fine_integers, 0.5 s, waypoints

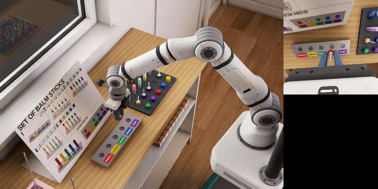R 547 323 910, 0 -1 -100, 17 -99 1, 20. Camera -201 1101 2148, 44 -54 -72, -78 -63 0
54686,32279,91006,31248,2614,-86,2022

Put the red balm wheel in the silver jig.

52116,45765,89354,31291,2631,-90,12
